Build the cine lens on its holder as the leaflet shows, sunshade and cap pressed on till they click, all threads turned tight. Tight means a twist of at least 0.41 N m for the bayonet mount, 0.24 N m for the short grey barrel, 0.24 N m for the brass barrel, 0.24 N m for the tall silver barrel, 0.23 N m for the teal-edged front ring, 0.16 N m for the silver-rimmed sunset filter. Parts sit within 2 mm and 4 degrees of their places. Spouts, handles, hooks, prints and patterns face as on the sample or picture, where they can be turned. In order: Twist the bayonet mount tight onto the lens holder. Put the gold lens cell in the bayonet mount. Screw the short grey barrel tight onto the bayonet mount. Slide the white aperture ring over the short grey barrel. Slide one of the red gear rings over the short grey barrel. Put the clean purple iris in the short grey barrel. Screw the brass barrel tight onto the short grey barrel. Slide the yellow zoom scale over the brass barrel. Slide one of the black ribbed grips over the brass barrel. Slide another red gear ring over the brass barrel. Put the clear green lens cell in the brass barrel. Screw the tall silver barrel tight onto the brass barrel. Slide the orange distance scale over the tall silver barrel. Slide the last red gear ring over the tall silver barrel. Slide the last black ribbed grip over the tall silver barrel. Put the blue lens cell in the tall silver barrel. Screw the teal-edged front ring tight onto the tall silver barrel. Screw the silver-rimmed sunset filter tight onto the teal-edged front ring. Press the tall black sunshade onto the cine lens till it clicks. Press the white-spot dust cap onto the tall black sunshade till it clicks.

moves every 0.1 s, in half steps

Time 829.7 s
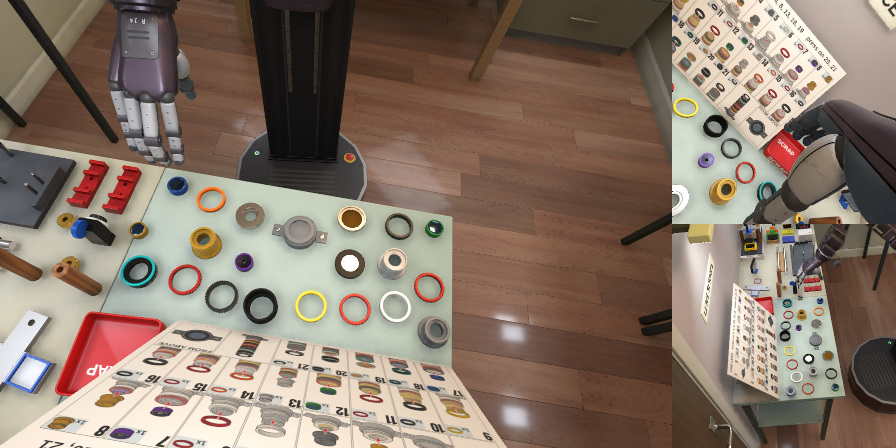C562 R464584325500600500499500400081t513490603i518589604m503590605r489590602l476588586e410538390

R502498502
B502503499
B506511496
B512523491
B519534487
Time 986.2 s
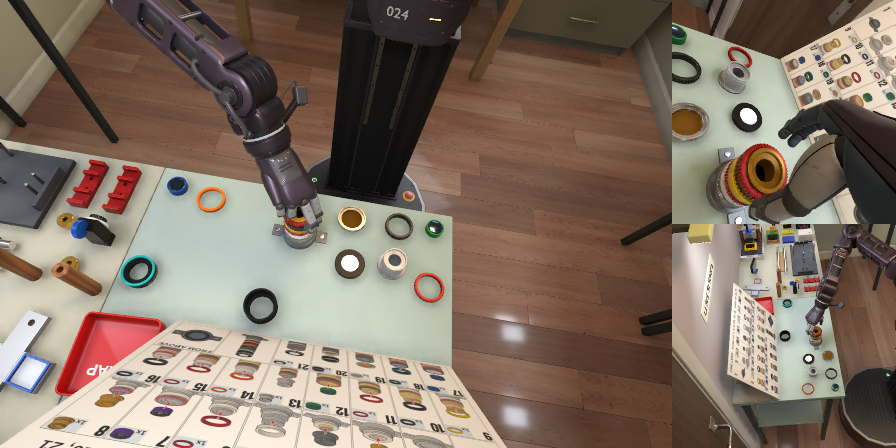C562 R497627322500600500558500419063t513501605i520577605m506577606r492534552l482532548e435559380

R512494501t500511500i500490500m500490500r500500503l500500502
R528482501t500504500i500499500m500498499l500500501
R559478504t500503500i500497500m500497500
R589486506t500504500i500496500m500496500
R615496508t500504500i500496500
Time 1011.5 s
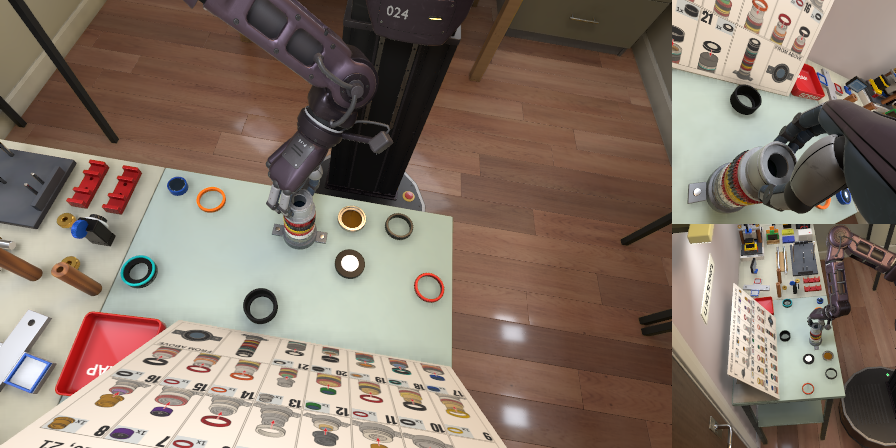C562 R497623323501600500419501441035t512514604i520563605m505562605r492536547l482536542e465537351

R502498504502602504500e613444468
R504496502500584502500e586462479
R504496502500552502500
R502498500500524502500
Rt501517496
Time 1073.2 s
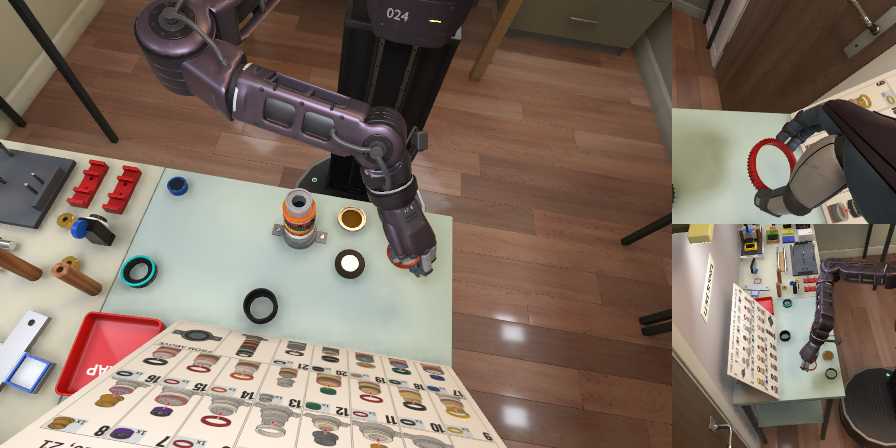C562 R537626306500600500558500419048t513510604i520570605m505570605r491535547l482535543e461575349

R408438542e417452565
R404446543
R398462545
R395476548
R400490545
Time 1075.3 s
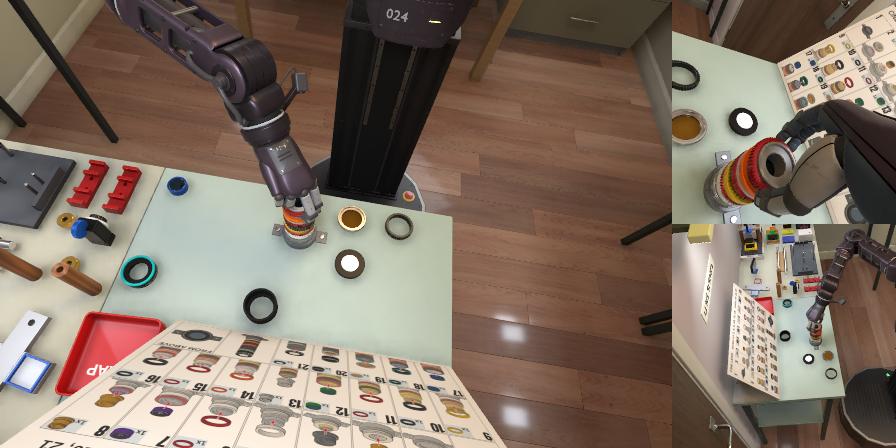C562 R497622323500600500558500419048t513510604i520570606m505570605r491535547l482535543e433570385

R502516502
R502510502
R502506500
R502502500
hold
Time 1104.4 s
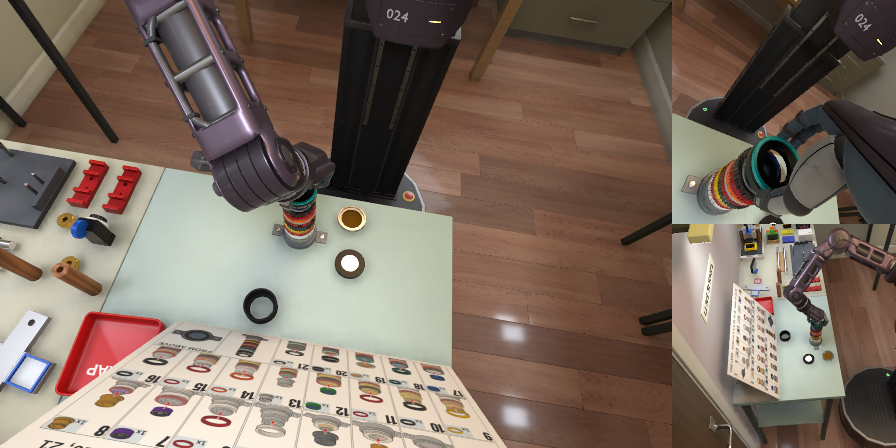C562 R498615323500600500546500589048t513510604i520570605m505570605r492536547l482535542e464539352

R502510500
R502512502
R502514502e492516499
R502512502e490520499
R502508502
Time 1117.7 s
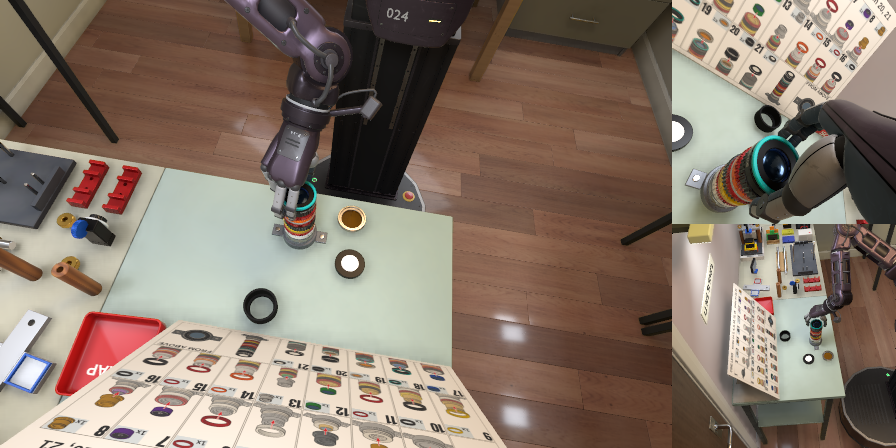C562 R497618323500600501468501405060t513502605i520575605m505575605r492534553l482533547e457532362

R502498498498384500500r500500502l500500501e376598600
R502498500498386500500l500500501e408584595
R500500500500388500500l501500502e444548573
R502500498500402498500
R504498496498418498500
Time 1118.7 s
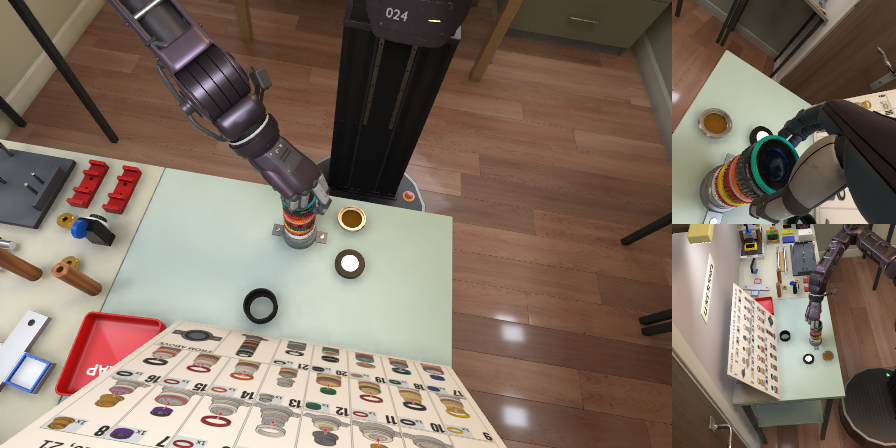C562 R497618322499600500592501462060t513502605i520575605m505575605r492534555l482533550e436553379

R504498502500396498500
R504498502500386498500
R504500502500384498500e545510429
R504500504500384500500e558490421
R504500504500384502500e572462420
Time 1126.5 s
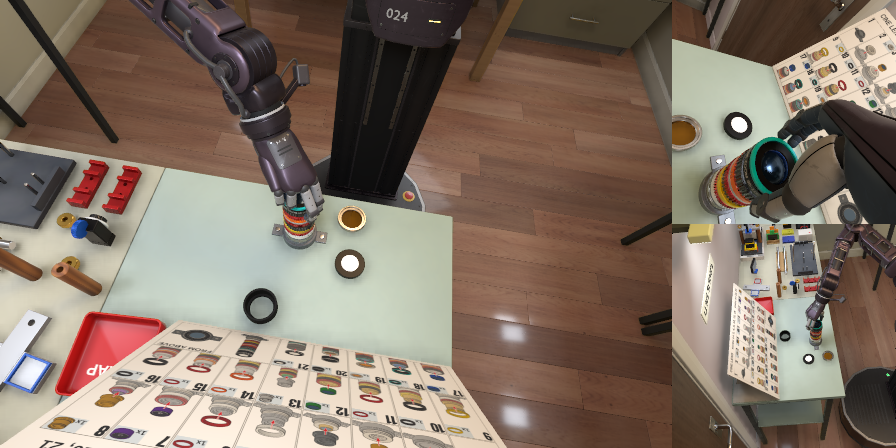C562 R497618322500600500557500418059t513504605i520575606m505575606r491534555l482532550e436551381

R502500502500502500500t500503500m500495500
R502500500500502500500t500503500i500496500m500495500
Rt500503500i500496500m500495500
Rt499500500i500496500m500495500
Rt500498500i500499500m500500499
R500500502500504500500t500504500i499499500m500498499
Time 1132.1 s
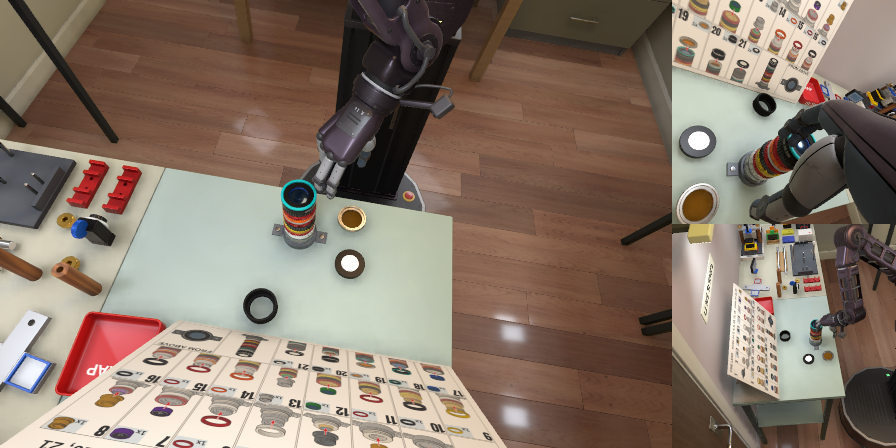C562 R516613329499600500434500425063t512502604i520577606m505577606r492534555l482533550e488519352

R544540513500422498500e469552473
R533552510500420498500e461560474
R523560508500422500500e451566477
R513568505500420500500e432582485
R506574503500422500500e409604496
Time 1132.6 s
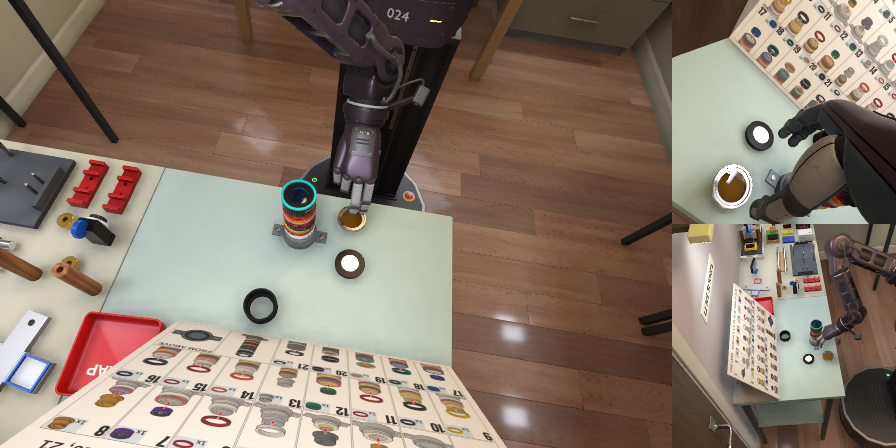C562 R522627331500600500495500400063t512502604i520577606m505577606r492534555l482533550e478534347

R500582502500422498500e397618511
R498584500500424498500e406612522
R498578498500432500500e423600529
R500564500498448500500e448576524
R502544500498466500500e468552518
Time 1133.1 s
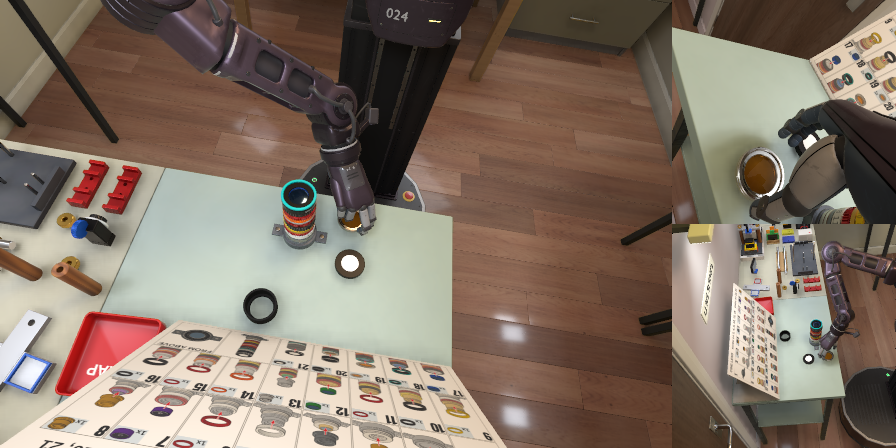C562 R522645331500600500547500412063t512502604i520577606m505577606r492534555l482533550e459558350

R502520500e483524510
Re492508505
hold
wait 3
R500500502
hold
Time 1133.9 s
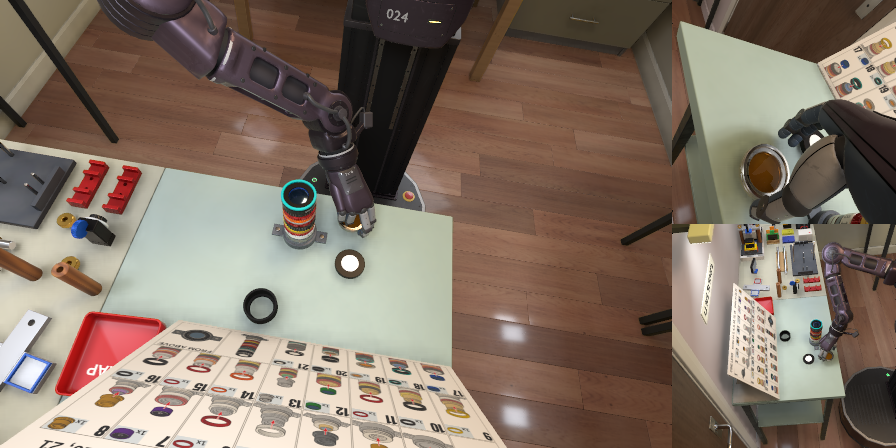C562 R522647331500600500551500414063t512502604i520577606m505577606r492534555l482533550e457561352

hold
hold
R502508502
R502516502
R502518502e490530505
R502516500e487530509
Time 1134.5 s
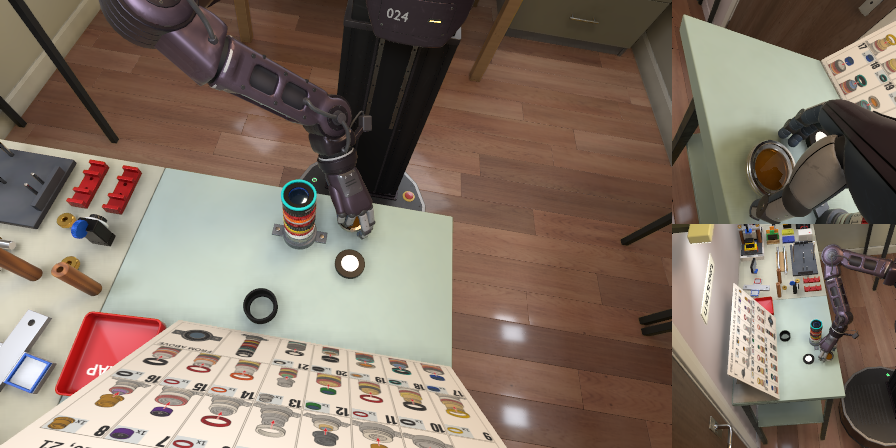C562 R522649331500600500551500414063t512502604i520577606m505577606r492534555l482533550e456564352

Re493520507
hold
hold
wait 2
R502500502t500505500i500496500m500495500
R502502502e494508505
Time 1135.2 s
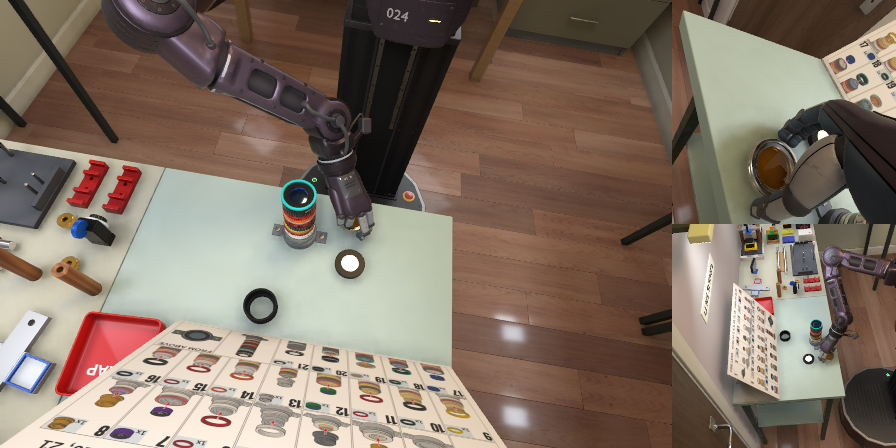C562 R522650331500600500551500414059t512504605i520575606m505575606r492534555l482533550e455566353

Rt500505500i500496500m500495500e493512507
Rt500504500i500496500m500495500
Rt500504500i500496500m500495500
Rt500504500i500496500m500495500
Rt500499500i500496500m500500499
Ri500495500
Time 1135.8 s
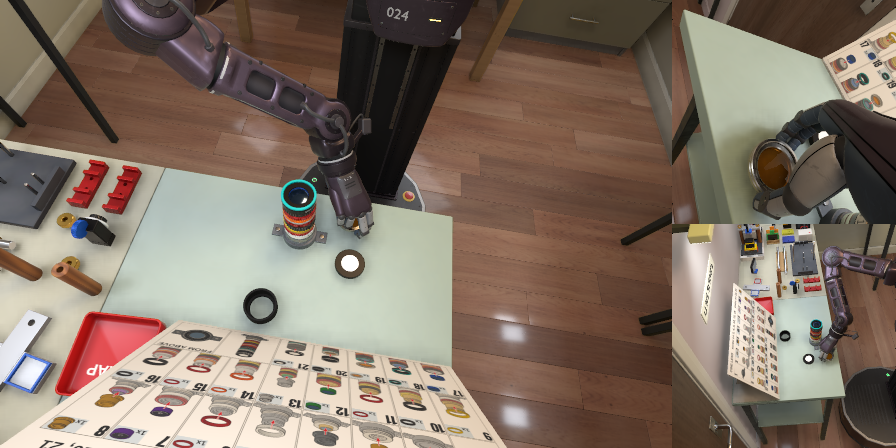C562 R522651331500600500551500414051t513507605i520570606m505570606r492534555l482533550e455568353

Rt500507500i499498500m500496499
Rt501516499i499496500m500493499r500500498l501501498
Rt502522497i499494499m500490498
R502496500t501520497i499492499r500500497
R502488502i499491499m500489498l500500498
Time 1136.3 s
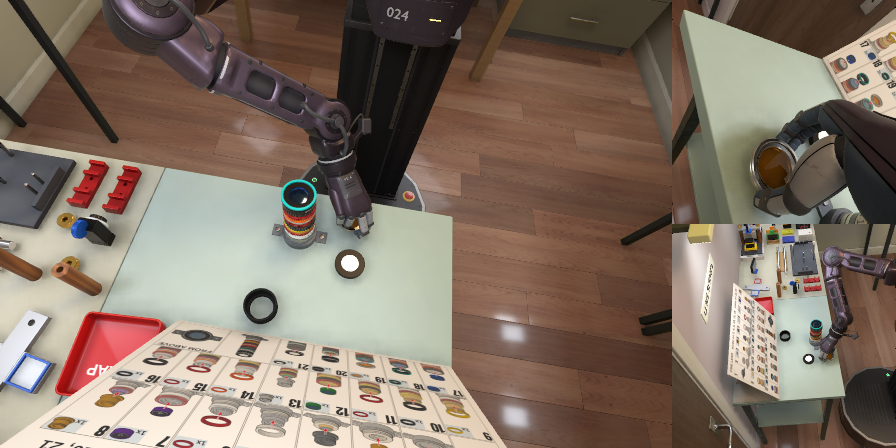C562 R522650331500600500551500414048t513509604i520569605m505569605r492534553l482534548e455568353

R502470502r500500498e485490512
R502448502r500500498l500500498e476486521
R500422500
R500396500r500500498l500501498e475446529
R502382500e479428530
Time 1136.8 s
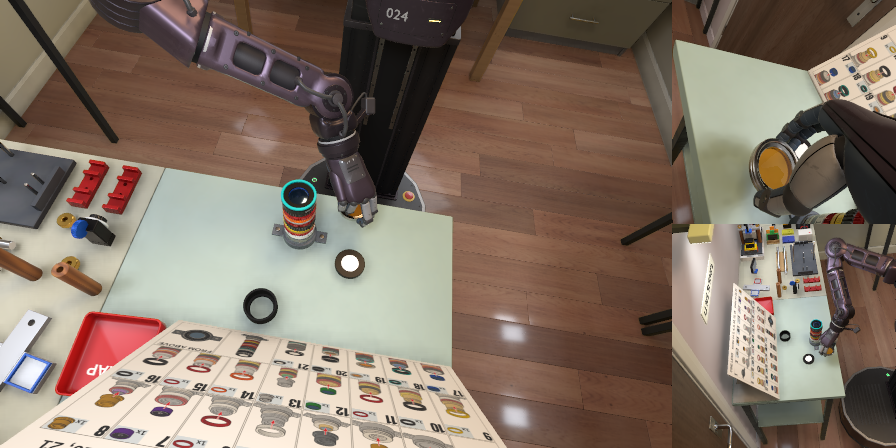C562 R522636331500600500550500414048t513509604i520569605m505569605r492534550l482534545e450561358

R504376502r500500498l500501498e485412532
R502372502500496500500e494396537
R502372502500490500500e495394549
R502382502502474500500r500501499
R500398500502452502500
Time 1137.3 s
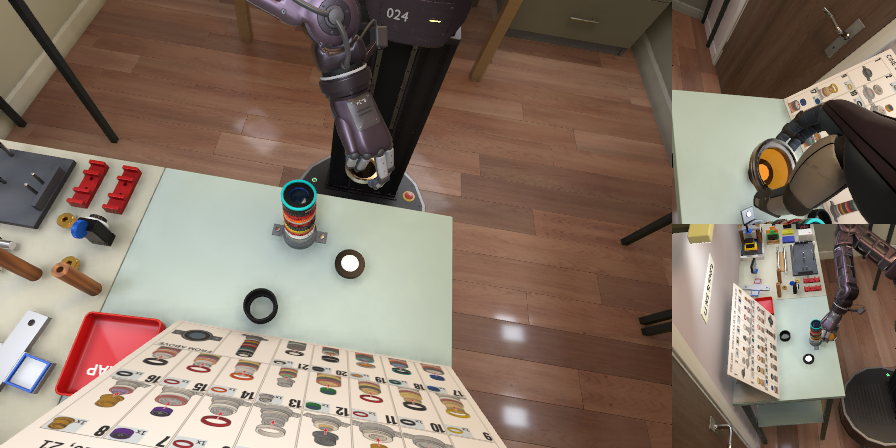C562 R522606331500600500557500418047t513509604i520569605m505569605r492534548l482535543e448538368

R492422497502438500500e484462552
R483446492500430500500e467520534
R475468489500428500500t500519497i500491499r499501499e463556514
R464486488500422500500
R458496486502418500500
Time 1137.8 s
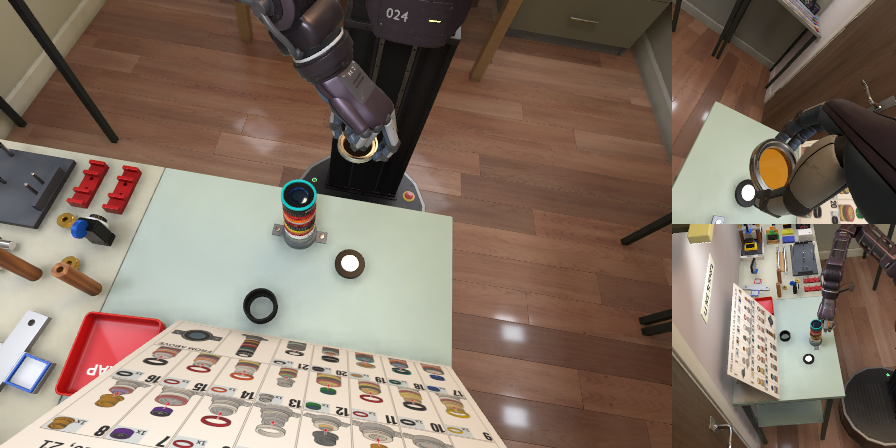C562 R517594329499600500592500461047t513509604i521568605m505569605r491535547l482535543e442540375

R454506487502416500500
R452514485500414500500
R452524485500414500500e514538462
R454534485500416500500e522526459
R456544487500416500500e529512457
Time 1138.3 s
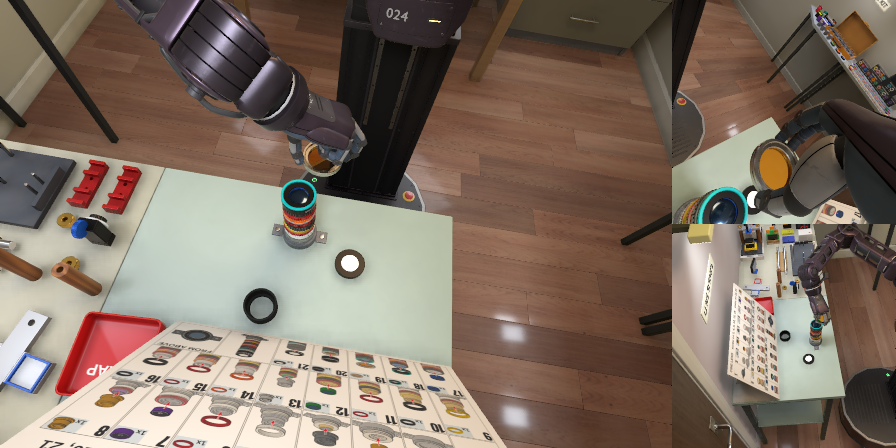C562 R505598325500600500596500529047t512509604i521568605m505569605r491535547l482535543e443551367

R460554488498418500500e543478453
R471558489498418500500e565442447
R479556492498426502500e577430445
R490546497498440502500e569448454
R496536500498458502500e551472468
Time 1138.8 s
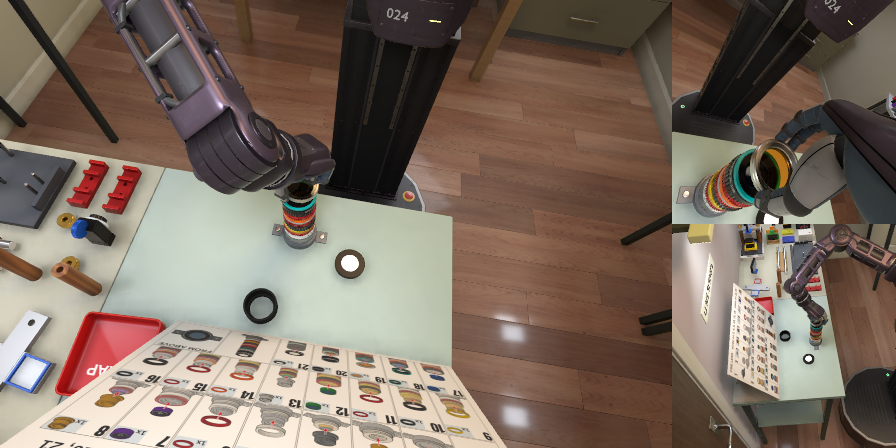C562 R498611323500600501560499580047t512509604i521568605m505569605r491535547l482535543e458542355

R500520502498478500500e526490483
hold
hold
hold
hold
hold
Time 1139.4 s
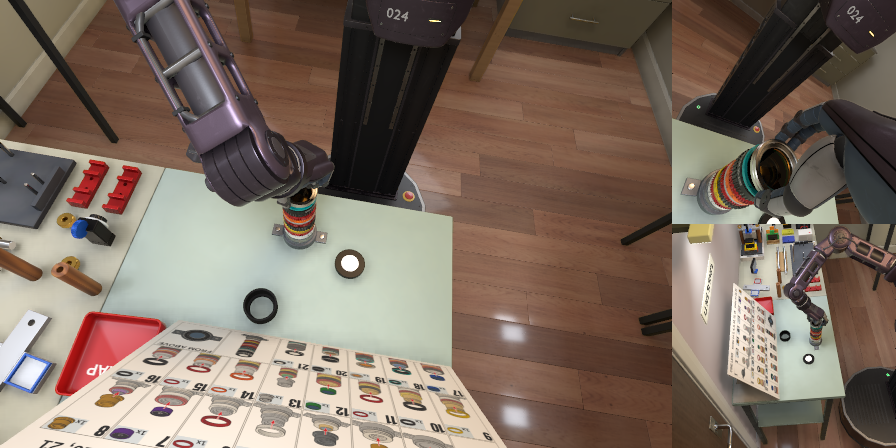C562 R497613323500600500552500585047t512509604i521568605m505569605r491535547l482535543e461540353

hold
Rt502519498i498492499r500501500
R504500504
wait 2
R502498502
hold
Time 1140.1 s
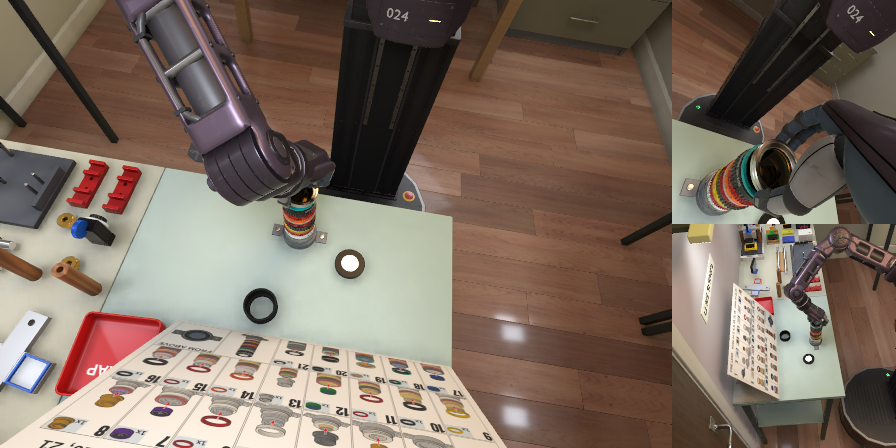C562 R498613323500600500553500585047t513509605i520568605m505569605r491536547l482535543e461540353

R500500502498500496500
R499504506493500489500e469522515
R499508506493500487500
R498510504
R502508502
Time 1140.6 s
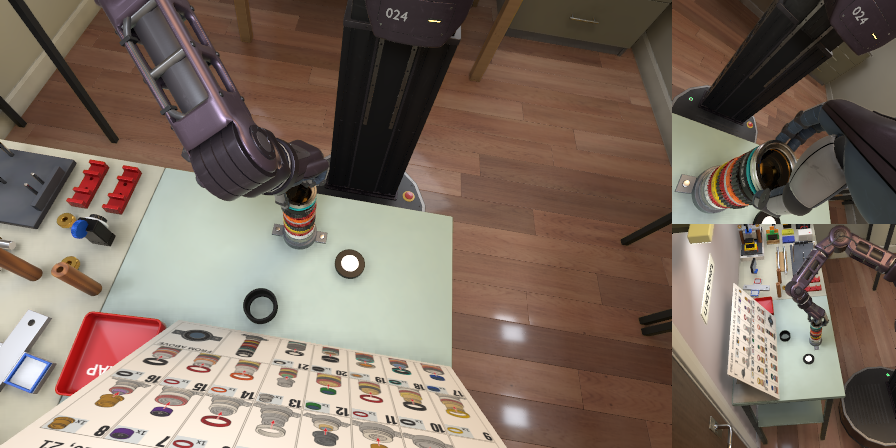C562 R497615323507600496553500585047t513508605i520568605m505569605r491536547l482535543e456544356

hold
hold
Rt499520497i500493500
hold
hold
R504502502502526500500e481512512
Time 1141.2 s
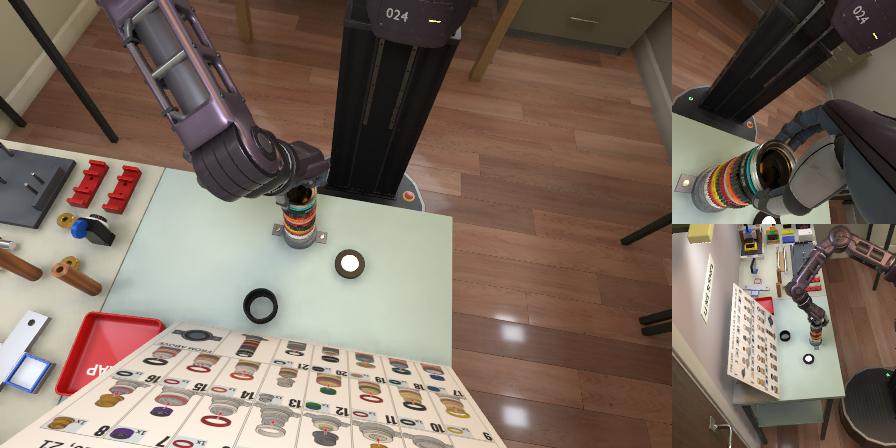C562 R497615323507600496553500585047t513508605i520568605m505569605r491536547l482535543e456544356

R504502502504554500500e455530533
R504502502506584497500e432546556
R504502502506604495500e423552573
R504502502508614495500e425548585
R504502502508618495500
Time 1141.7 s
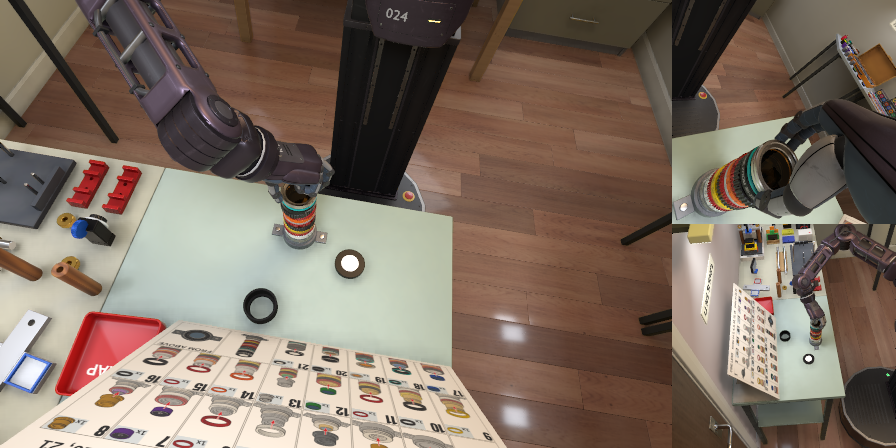C562 R498615323506600496594496534047t512508604i521567606m506569605r491536547l482535543e442553368

R506500499508618495500
R506500499507616493500
R504500498505600493500
R504500498503582494500t503519498
R504502498504568496500e500468518
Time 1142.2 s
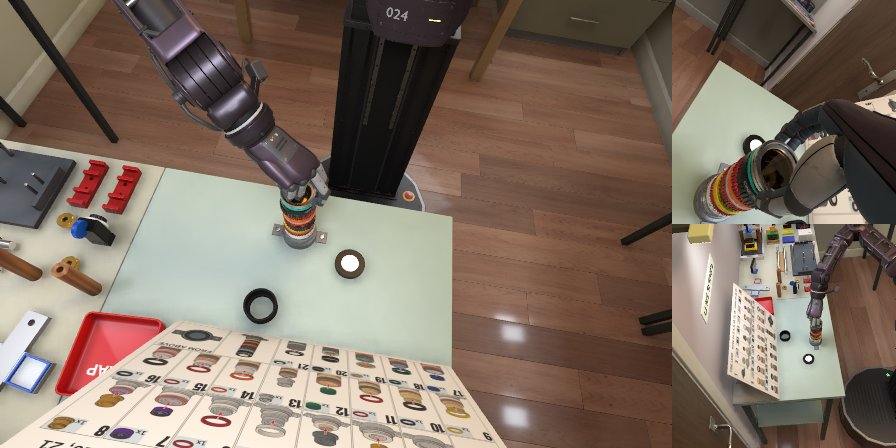C562 R498615323505600496586493450047t512509604i521568606m506569605r491536547l482535543e436549382

R504502500506564495500e498488514
R504502500506566495500e488522515
R504502500504568496500e483546514
R502502498504574498500e485556506
R500502498506588497500
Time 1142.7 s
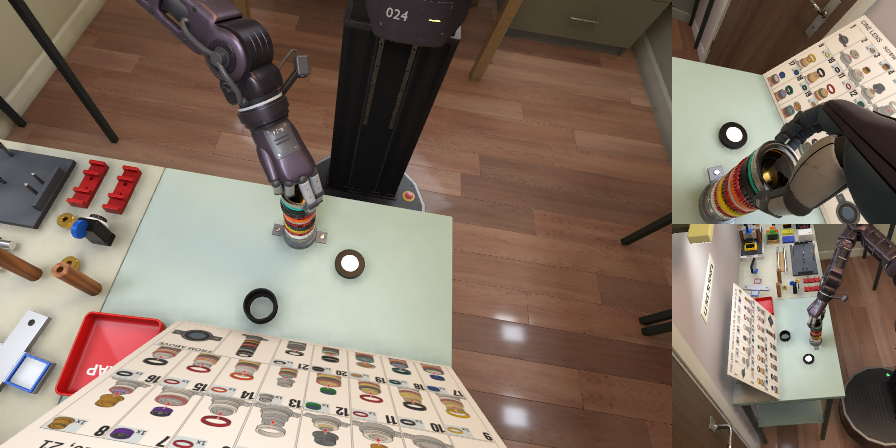C562 R498615323506600497547494412047t512509604i521568606m505569605r491536547l482535543e434553384

R500500496506606497500
R502500496506618495500e534496426
R502502498506620495500e556464405
R502502498508618495500e585424396
R500500500508618497500e614390401
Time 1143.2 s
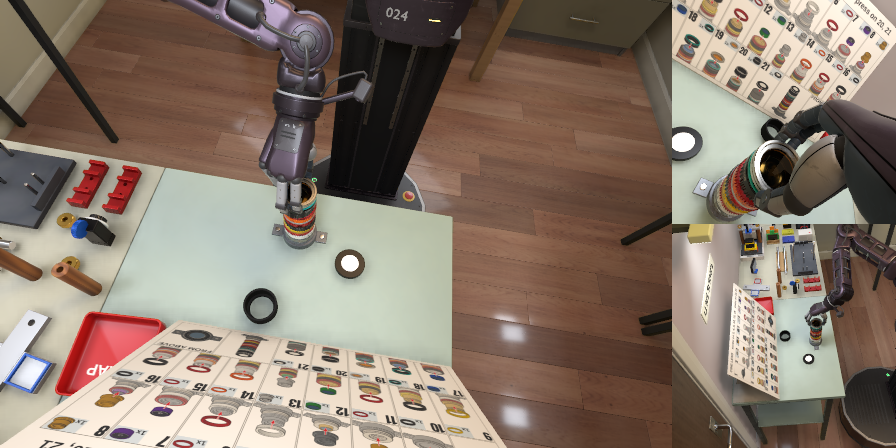C562 R498615322508600496468499405047t512509605i521568606m505569605r491536547l482535543e444549367

R498500500510618499500e628386418
R496500502510618499500e630404436
R498500504510620499500e626420452
R498500504510616497500e619434467
R500500502508602497500e594456480
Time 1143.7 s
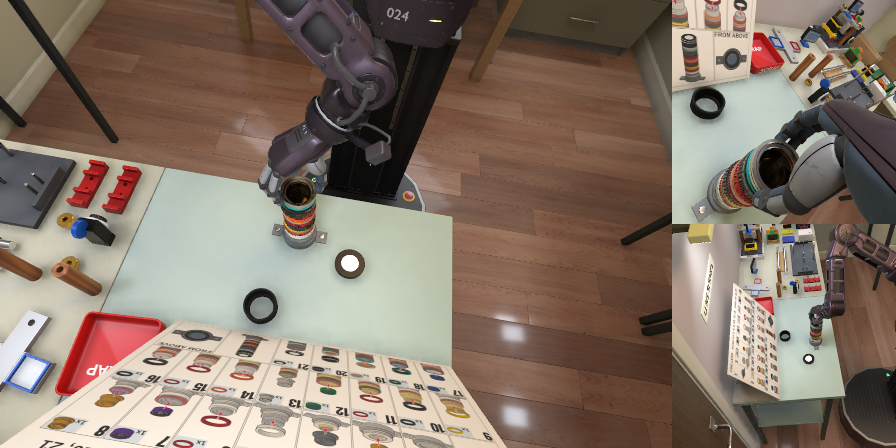C562 R497615322506600496402506482047t514509605i521568606m506569605r491536547l482535543e474526353

R500500502506580497500e567474489
R502500502504548498500
hold
hold
hold
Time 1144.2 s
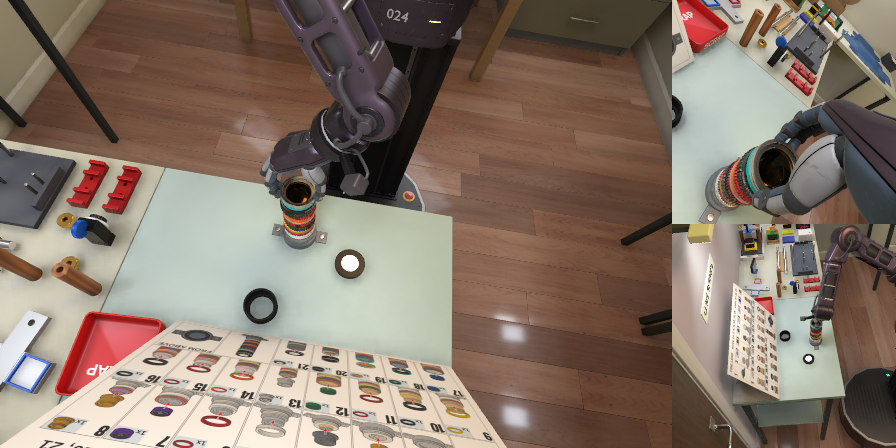C562 R497615322506600496402506520047t514508605i521568606m506569605r491536547l482535543e483523351

R502500502500498498500t500510499i499496499m500495499
Rt500501500i500499500m500499500
R502500502500498498500t500498500i500502500m500502500
R502500502500494500500t500496500i500504500m500504500e504494502
R504500502498472500500t500495500i500508500m500507500r500500501l500500501
